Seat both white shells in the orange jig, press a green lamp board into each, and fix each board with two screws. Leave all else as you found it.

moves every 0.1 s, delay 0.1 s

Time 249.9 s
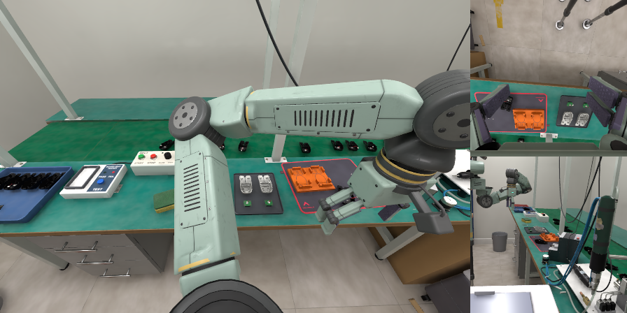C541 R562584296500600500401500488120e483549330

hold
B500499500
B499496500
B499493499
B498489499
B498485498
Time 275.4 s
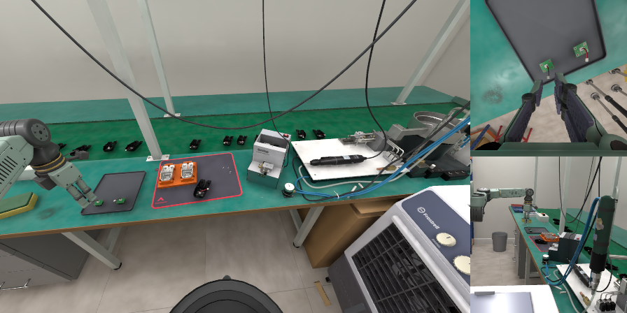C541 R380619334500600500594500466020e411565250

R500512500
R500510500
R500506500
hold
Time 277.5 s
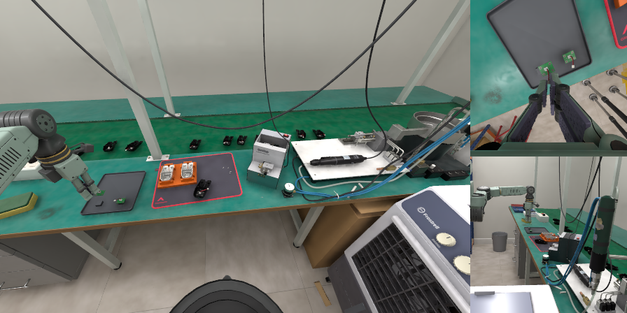C541 R387612337500600500594501467004e412562250

R554500523500498499500
R555501523500498499500
R553500522
R554500523500499500500
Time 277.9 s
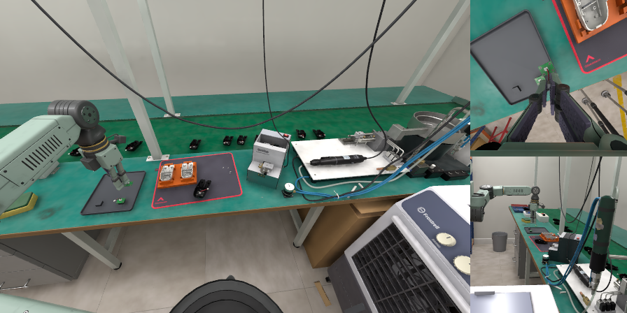C541 R412612348500600500595500469004e413558258

R555500524500498500500e504499526
R554500523
R553500522500499499500
R552500522500498499500
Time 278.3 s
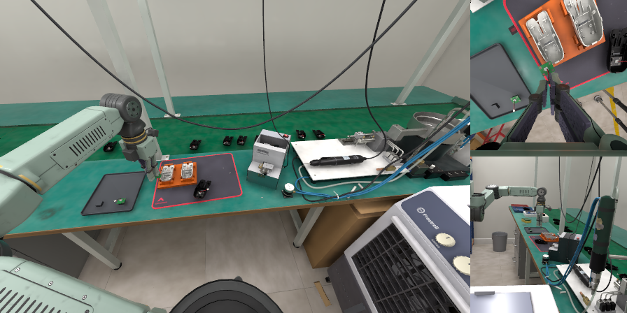C541 R434612357500600500596500471004e415558269

R548500520
R543501518
R529506512
R517510507501499500500
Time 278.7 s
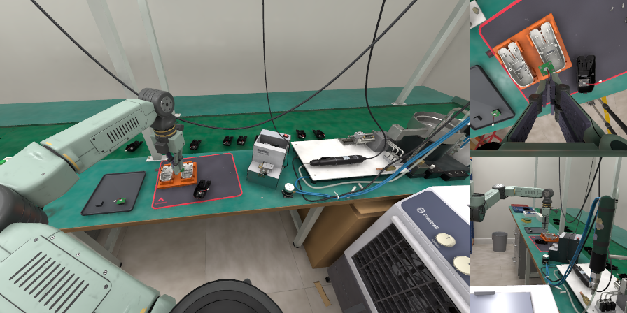C541 R451613364500600499596500472004e419557281

R506509503
hold
hold
hold
R500500500
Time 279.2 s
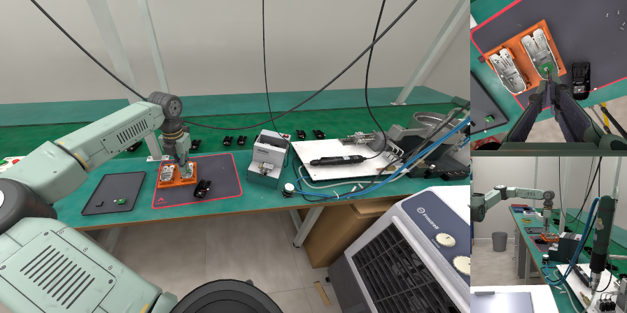C541 R453615365500600500596500473004e419558281

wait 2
R500506500499500499500
R500512500499499499500
R500514500
R500510499
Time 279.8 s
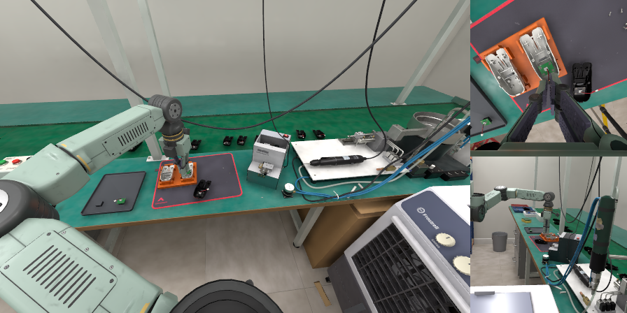C541 R453618365501600499596499474004e419559282

R500507499
R500505500
hold
hold
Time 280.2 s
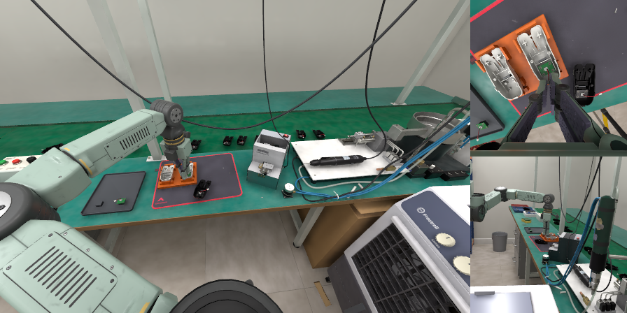C541 R453621365501600499597499474004e419561282

hold
hold
hold
R500500500500500500521
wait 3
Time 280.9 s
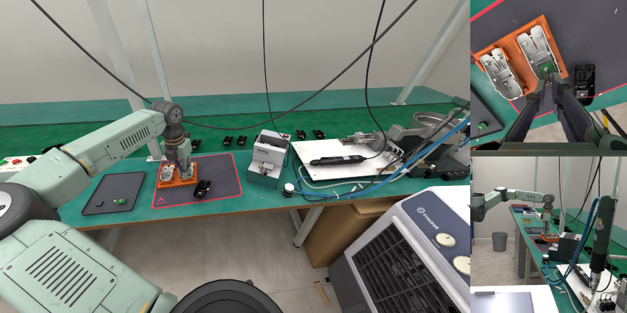C541 R453621365501600499597499474019e419561282

hold
hold
R500498501500498500500
R501493503500496500500
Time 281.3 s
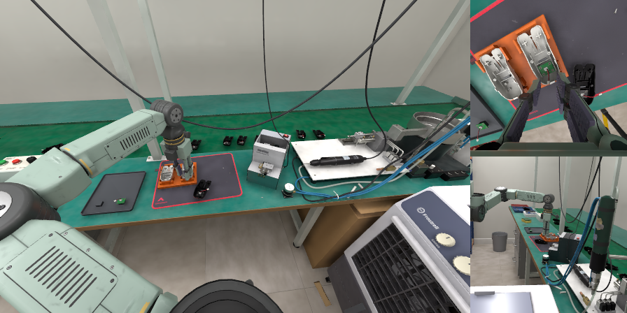C541 R453621365501600499597499475027e419560282

R503492506500492500500
R505495510500487500500
R506499514500483500500
R506500515500482501500
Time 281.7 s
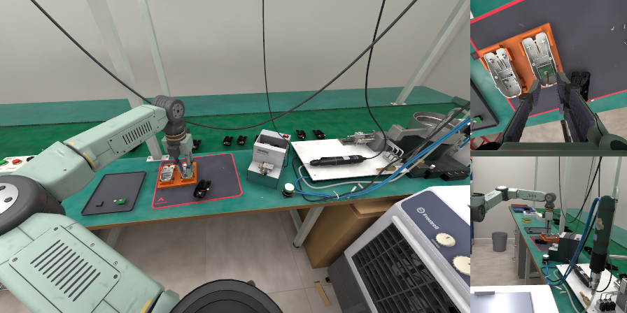C541 R455619368501600499599499488027e420559284

R507500514500482501500
R507500514501483501500
R505504510501487500500
R504512506500491500500
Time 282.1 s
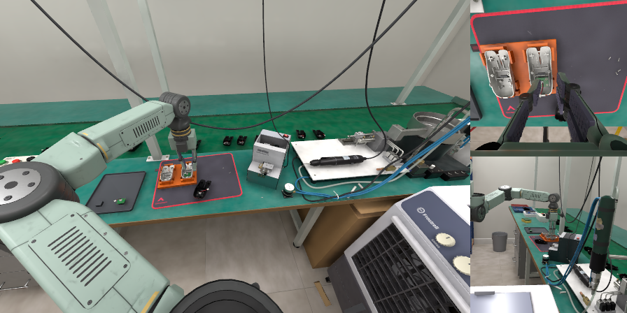C541 R457619374500600500599500513027e424558290

R502517502500495500500
R501516501
R500512499
R500509499
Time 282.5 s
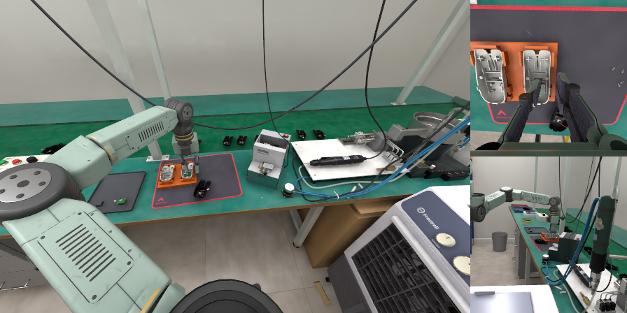C541 R458625375500600500598500519027e424560292

R500505500
hold
hold
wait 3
R500492500
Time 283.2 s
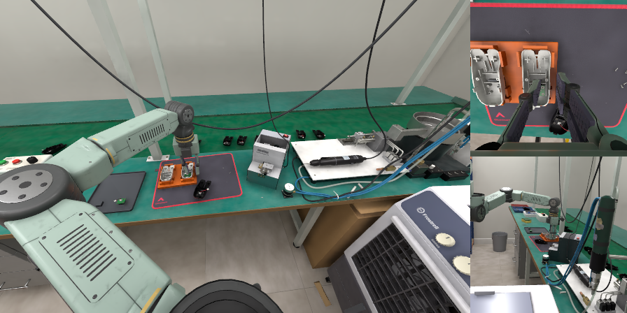C541 R458626375500600500598500519027e424561292

R498480499500500499497
R491468495500502500500
R482465488500505500500
R470476480500508500500
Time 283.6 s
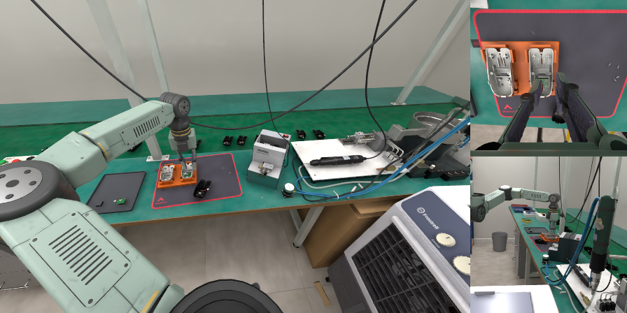C541 R454615373500600500599500516024e423556288

R460490474500510500500
R454500470500511500500
R454501471500512500500
R453501470499512500500
